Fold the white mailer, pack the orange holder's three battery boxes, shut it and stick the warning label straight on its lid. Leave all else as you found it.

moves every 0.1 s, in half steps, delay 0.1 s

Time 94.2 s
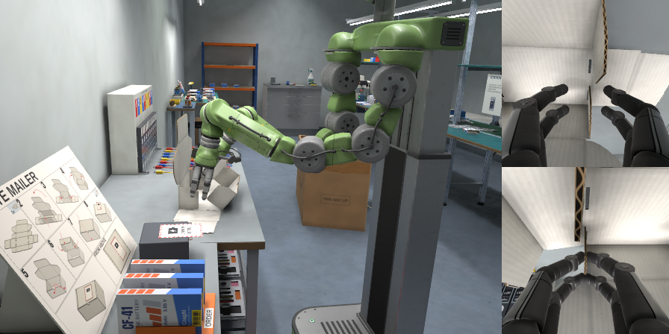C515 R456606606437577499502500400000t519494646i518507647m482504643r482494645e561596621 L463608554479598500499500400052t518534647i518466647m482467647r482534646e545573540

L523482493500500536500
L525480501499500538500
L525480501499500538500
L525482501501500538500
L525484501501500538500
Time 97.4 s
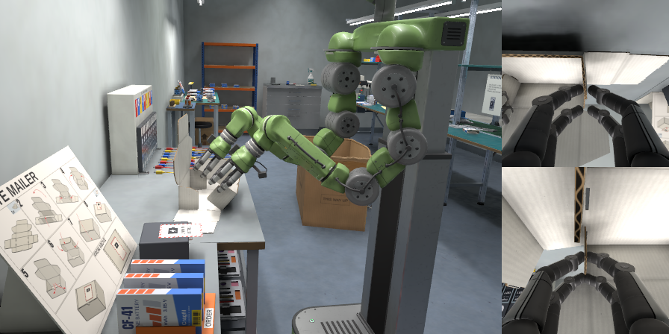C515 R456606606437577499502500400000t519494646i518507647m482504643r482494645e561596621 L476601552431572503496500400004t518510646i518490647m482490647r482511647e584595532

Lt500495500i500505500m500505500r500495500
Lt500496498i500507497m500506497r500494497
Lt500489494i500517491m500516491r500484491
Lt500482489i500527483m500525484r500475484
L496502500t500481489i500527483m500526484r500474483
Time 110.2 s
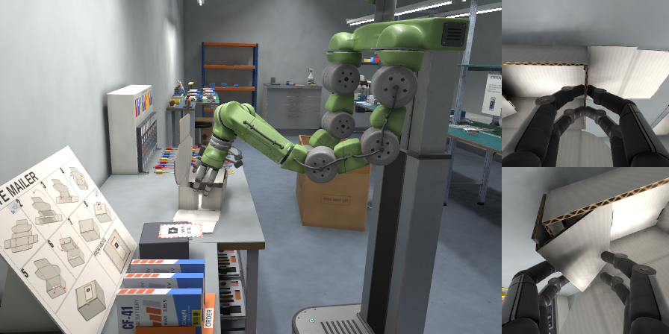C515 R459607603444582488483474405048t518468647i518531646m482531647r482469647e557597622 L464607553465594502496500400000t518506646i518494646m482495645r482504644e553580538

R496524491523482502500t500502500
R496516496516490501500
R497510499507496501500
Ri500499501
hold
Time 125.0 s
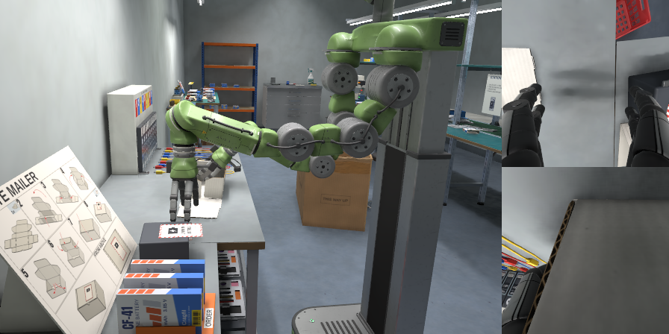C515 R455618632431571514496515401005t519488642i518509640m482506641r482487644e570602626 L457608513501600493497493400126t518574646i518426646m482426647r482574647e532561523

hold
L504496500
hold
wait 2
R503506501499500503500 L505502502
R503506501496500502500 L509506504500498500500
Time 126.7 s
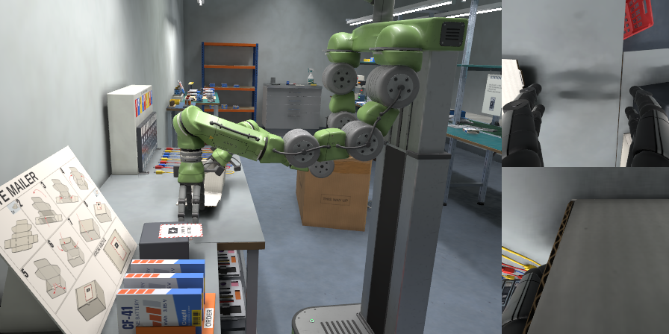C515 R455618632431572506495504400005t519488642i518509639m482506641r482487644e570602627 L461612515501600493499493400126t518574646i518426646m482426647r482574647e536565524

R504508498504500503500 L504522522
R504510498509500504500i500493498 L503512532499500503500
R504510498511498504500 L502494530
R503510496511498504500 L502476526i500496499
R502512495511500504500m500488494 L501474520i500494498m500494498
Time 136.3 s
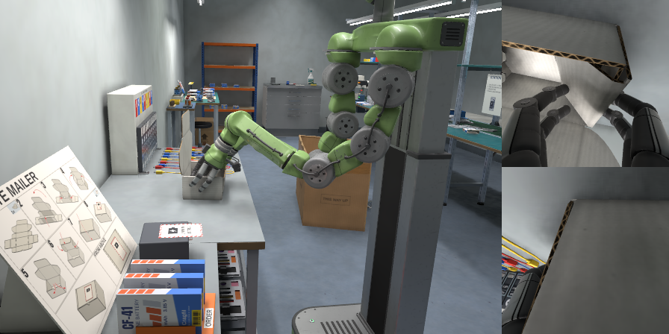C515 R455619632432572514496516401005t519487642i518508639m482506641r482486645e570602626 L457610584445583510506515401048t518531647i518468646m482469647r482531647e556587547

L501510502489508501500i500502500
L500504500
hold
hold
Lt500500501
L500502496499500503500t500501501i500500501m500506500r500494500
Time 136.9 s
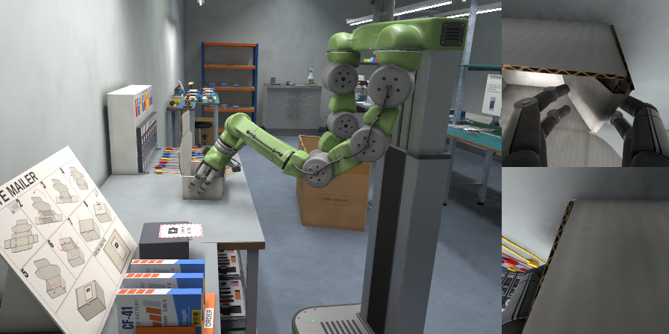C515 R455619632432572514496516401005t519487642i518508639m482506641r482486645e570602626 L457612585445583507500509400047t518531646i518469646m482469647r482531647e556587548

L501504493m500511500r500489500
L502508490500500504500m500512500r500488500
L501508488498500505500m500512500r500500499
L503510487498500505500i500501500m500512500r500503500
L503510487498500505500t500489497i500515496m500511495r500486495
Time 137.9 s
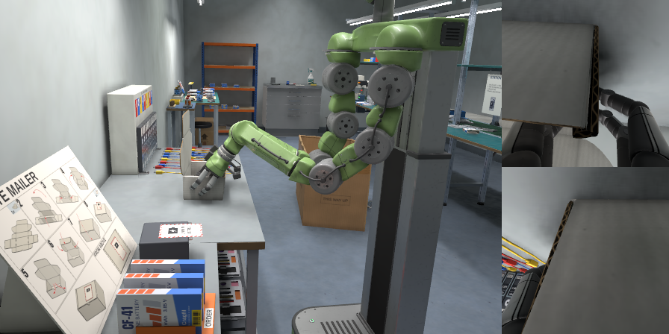C515 R455619632431572514497515401005t519488642i518509639m482506641r482487644e570602626 L457615580439579508500510401005t518512641i518491640m482490642r482510642e561592545

L502494499517500503500t500489497i500517493m500527487r500474488
L501492497519500502500t500488496m500528486
L500492500519500502500m500529485
L500492500514498502500i500517491m500530483
Lt500487494m500531481
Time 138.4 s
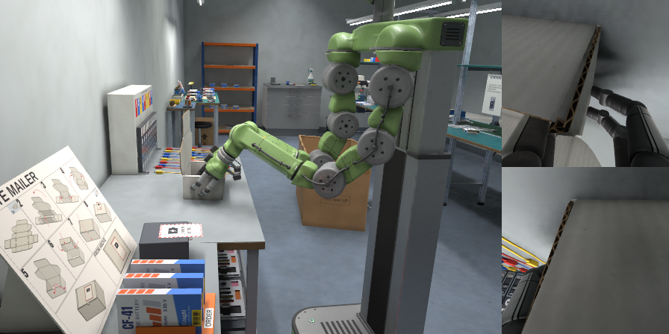C515 R455619632431571514496515401005t519487642i518509639m482506641r482486644e570602626 L457614580438576518500524403005t518513643i518492641m482488645r482508643e563593542

hold
L502496499503500501500
hold
hold
L501502502497498504500t501489496i500514492m500528485r500479489
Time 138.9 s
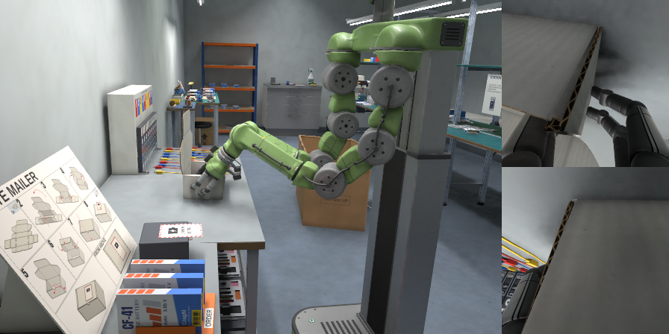C515 R455619632431571513497515401005t519488642i518509639m482506641r482486644e570602626 L457614580438576520500525403005t518513643i518492642m482488645r482508643e563593541

L501506502489498505500t501491496i500512493m500526486r500481490
L504516503479498508500t500492497i500511494m500525487r500482491
L504526503474498511500i500510494m500523487r500482491
L504536503478498509500t500494498m500524487r500482491
L504546503485498505500t500495499i500510495m500522488r500482491
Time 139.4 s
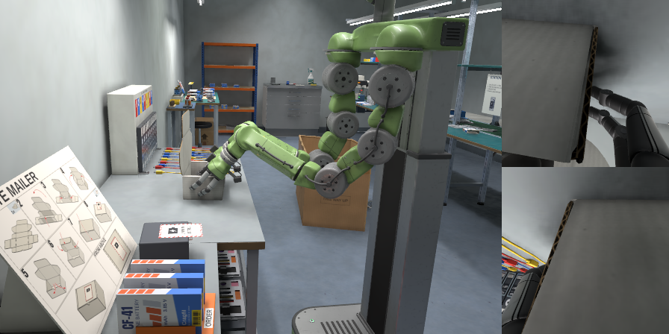C515 R455619632432572514496516401005t519487642i518509639m482506641r482486644e570602626 L457615580432573507500510400004t518512642i518492641m482490645r482510644e565594543

L504548500487500500500t500494498i500508498m500520490
L504550500482500495500
L505552502479500495500m500518491
L505552502478500495500t500495498
L505552502480498496500r500481492
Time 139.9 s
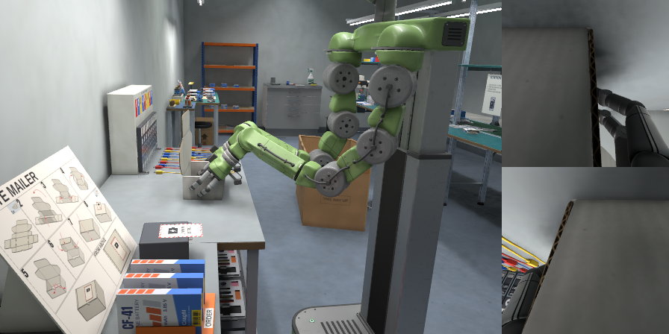C515 R455619632432572514496516401005t519487642i518508639m482506641r482486644e569602626 L457616580430571498499496400005t518511642i518490641m482492644r482511644e565593546

L505552502485498496500m500517492
Lt501496499
hold
hold
R504508498 L504542500
R504506498 L504534500
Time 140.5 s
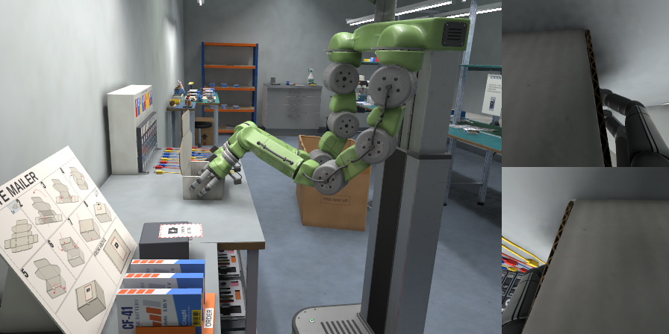C515 R455619632432572514496516401005t519487642i518509639m482506641r482486644e569602626 L457616580430572494498490400005t519511643i518490642m482493643r482513644e564593547

R504502498r500517493 L504526500
R503500496 L505518497
R500500487 L503518487496498500500
R497502472 L500518473
R493502454t500504499r500518492 L497518454
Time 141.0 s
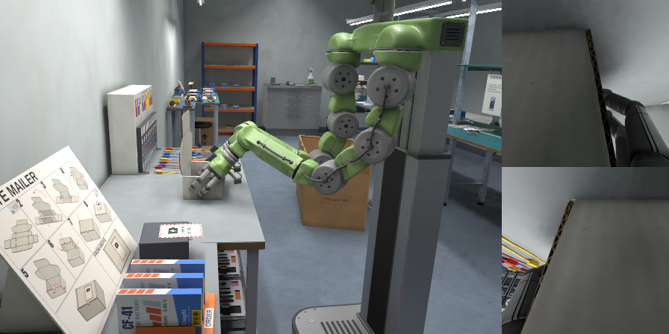C515 R455619632432572514496516401005t519487642i518508639m482506641r482486645e570602626 L457616580431572492500489401005t519511643i518490642m482493643r482513645e564593548

R491502442 L494518443
R488502430 L491518433499498498500i500510496
R485502425502498504500 L490518427
R484504423 L491518424
R486504422 L490518422
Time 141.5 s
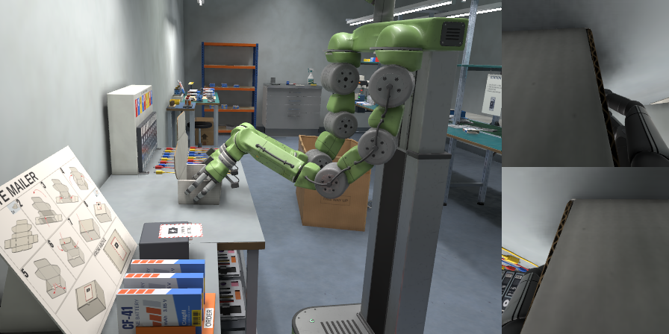C515 R452619618431572513497515401005t519487642i518508639m482506641r482486645e566601623 L454616567431571491501488401005t519511643i518490642m482493643r482513645e565594542

R486504422 L490518422497498499500
R487504424500500504500 L491518424
R488506430 L492518430
R489506436 L493518436
R491506446 L494518447499500498500
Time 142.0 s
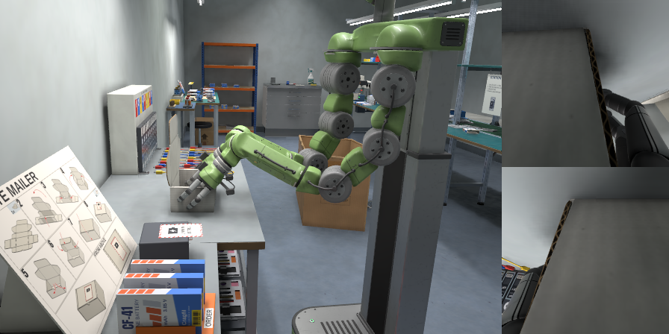C515 R448619600431571512498515401005t519487642i518508639m482506641r482486645e559599618 L451616549431571490502488401005t519511643i518490642m482493643r482513645e566595537

R493506459503500505500 L497518457
R496506475 L500518473
R500506487t499504498
Lt500497498
hold
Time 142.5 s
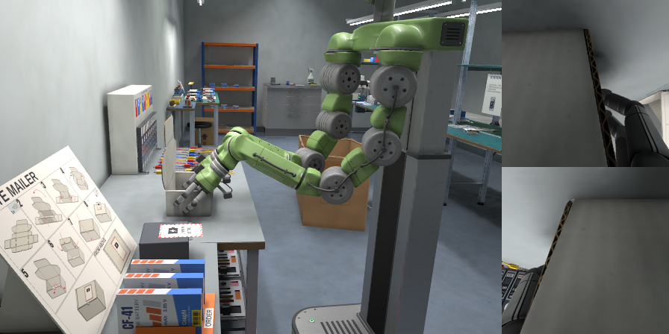C515 R447619593431571511499515401005t519487642i518508639m482506641r482486645e556598615 L450616541431571490503488401005t519510643i518489642m482493643r482513645e565595534

R501506493502502504500t500503498i500494497m500491496r500513494 L502516495t500498499i500508497m500512494r500484493
R501506497t500501500i500498499m500497499r500505499 L503508496t500499500i500503499m500504498r500494498
R501506502504502503500t500499500i500501500m500501500r500499500 L502500499500500500500t500501500i500499500m500499500r500501500
R501502502i500501500m500501500r500499500 L502496499t500501500i500499500m500499500r500501500
R501498502t500498500i500502500m500502500r500498500 L502492499t500502500i500499500m500499500r500502500
R503492501497502504500t500497500i500502500m500502500r500498500 L502486499504502500500t500503500i500498500m500499500r500502500
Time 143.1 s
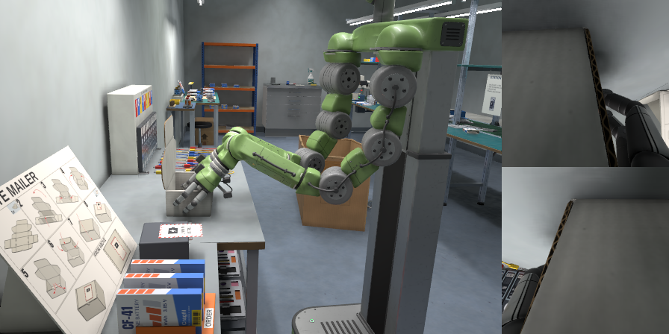C515 R447619593431572512499516401008t518486642i518510639m482508641r482485645e556598615 L450616541431572489503488401009t519512643i518487643m482491644r482515645e565595534

R504482503491500504500t500493501i500507502m500508501r500492500 L504474498511500499500t500507501i500494501m500492500r500507500
R504464503481496503500t500485503i500518505m500522504r500485501 L503448496515500495500t500515503i500485503m500480502r500513501
R504444503476496496500t500486503i500518506r500486501 L502424495518500487500t500516503i500483503m500478502r500515501
R502420504484498486500t500490503i500514505m500515503r500490501 L505408491513500476500t500512502m500484502r500512501
R500408504494498479500t500495502i500507503m500507502r500495501 L513408480505500469500t500507501i500493501
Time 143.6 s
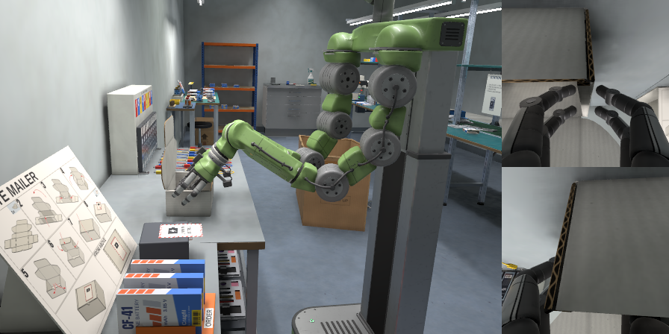C515 R447610593432573501501502400040t518471645i518527645m482527645r482471646e553596616 L450603541436577498503499400040t519528646i518473645m482472646r482528646e557588533

R510412515492498475500i500504501m500504501 L533424459501500470500i500496501
R524426530484498472500 L555448439500500473500
R537444547478496473500r500499500 L567460429501500475500
R542462557473496478500e481484521 L566466431500500478500e505458470
R545474563471496478500 L551476446499500480500
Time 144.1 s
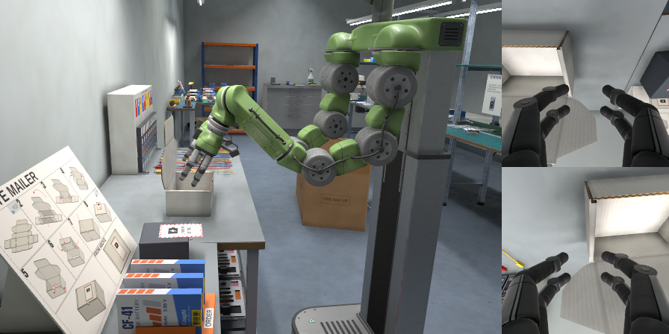C515 R451592599448585491502491400049t518467647i518532646m482533646r482468647e542587618 L460588529454589499502500400049t519533646i518467646m482468646r482532646e551579529

R543476564471496478500 L533486463499500485500
R542480562471496478500 L518496482
R539480556472496480500
R532484542479496486500 L504500498
R522488527487498491500 L502498499
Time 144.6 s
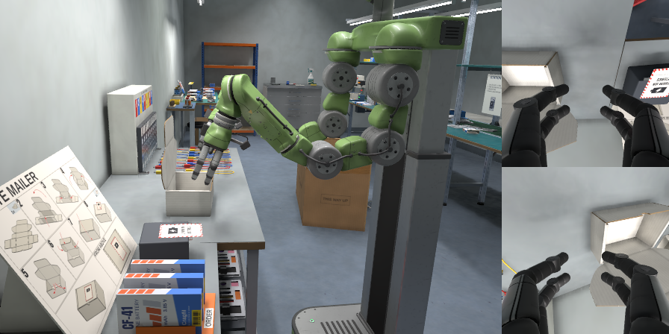C515 R462586614464587467502465406049t518467647i518533646m482533646r482467647e542583630 L468585521463593499502500400049t519533646i518467647m482468646r482532646e553573525

R513494513493498495500
R504498504
hold
hold
hold
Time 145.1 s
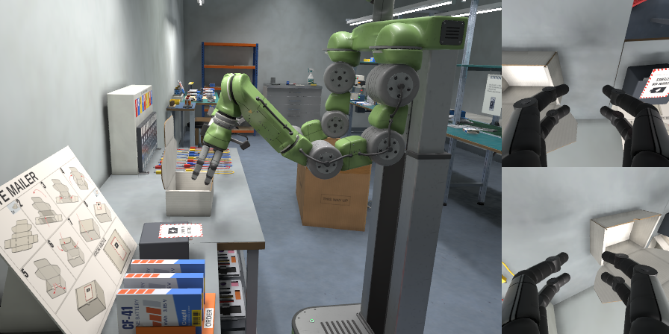C515 R465584618469586461502459409049t518467647i518533646m482533646r482467647e543580633 L468585521463593499502500400049t519533646i518467647m482468646r482532646e553573525

hold
R506496499
R508496498 L504498498
R506496499
hold
hold
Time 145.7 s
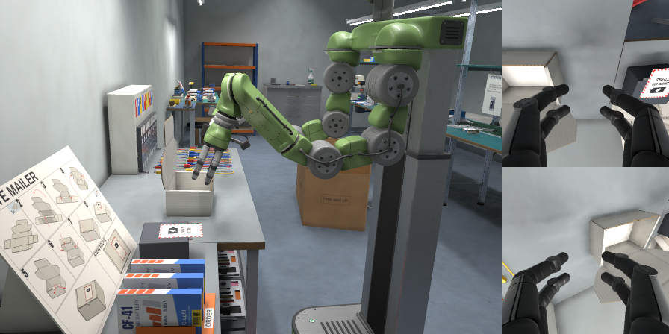C515 R466584618469586461502459409049t518467647i518533646m482533646r482467647e543580633 L468585521463593499502500400049t519533646i518467647m482468646r482532646e553573525

hold
E506499
E527494
E560487
E594480
E621474
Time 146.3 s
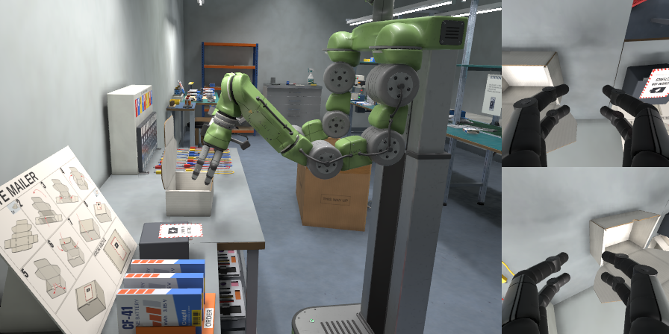C515 R466584618469587461502459409049t518467647i518533646m482533646r482467647e543580633 L468585521463593499502500400049t519533646i518467647m482468646r482532646e553573525

E634472
E631472
E613476
E581483
hold
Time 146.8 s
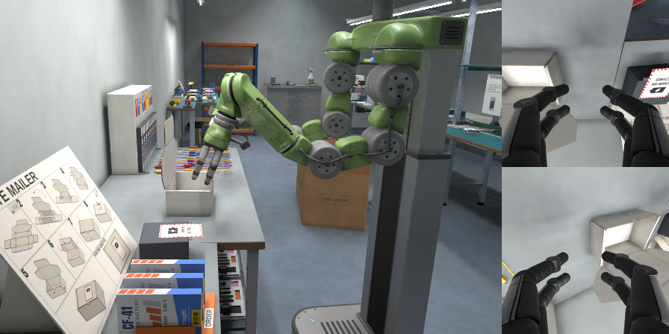C515 R466584618469587461502459409049t518467647i518533646m482533646r482467647e543580633 L468585521463593499502500400049t519533646i518467647m482468646r482532646e553573525

hold
hold
hold
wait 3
L503500499
L502500492497498501500
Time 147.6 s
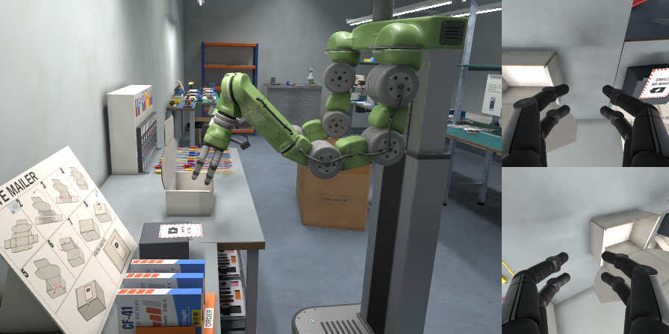C515 R466584618469587461502459409049t518467647i518533646m482533646r482467647e543580633 L468585521463593499502500400049t519533646i518467647m482468646r482532646e553573525

L501502479495494502500
L500506462490492502500
L499508446486490502500
L499508431480486504500
L500508416475484506500
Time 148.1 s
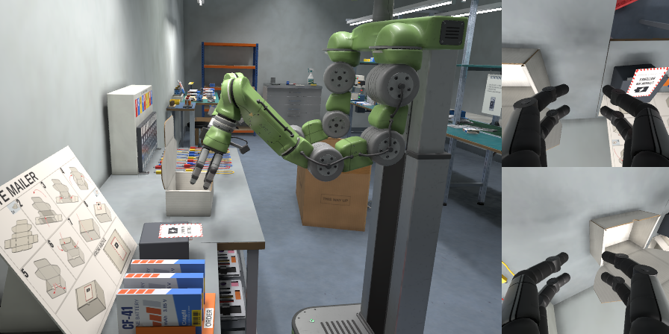C515 R466584618469586461502459409049t518467647i518533646m482533646r482467647e543580633 L468586511462592489509491401049t519533646i518467647m482468646r482532646e553574524

L502506402471482506500
L507504388468480507500
L514498378463478507500
L520494370458476509500
L525484364454476509500
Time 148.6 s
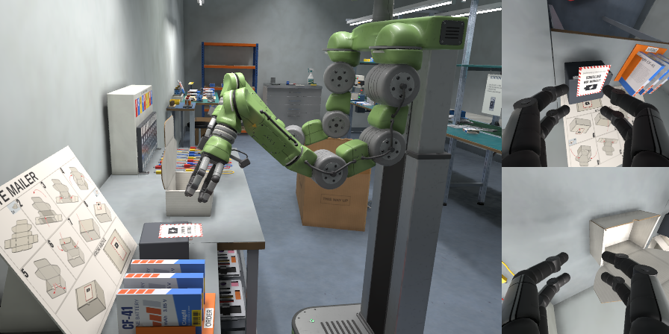C515 R466584618469587461502459409049t518467647i518533646m482533646r482467647e543580633 L469587482462582457527465410050t519533646i518467647m482467646r482533646e555579521

L530476362449478509500
L535468362447480508500
L542460365445482509500
L545450373441486507500
L546444385439490507500
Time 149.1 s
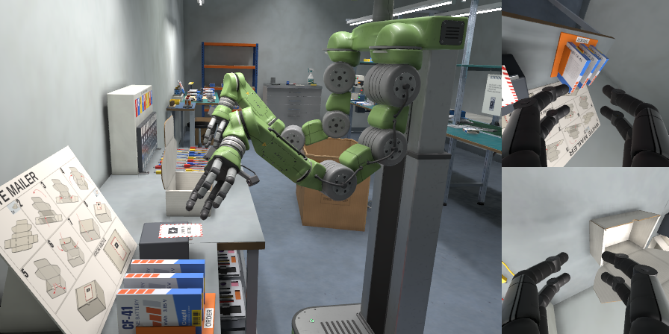C515 R466584618469587461502459409049t518467647i518533646m482533646r482467647e543580633 L478579444468550420545433440050t519533646i518467647m482467646r482533646e560586517

L545442400438494504500
L542442416437500501500
L534444434439506498500
L528450451443512495500
L521462466445516489500
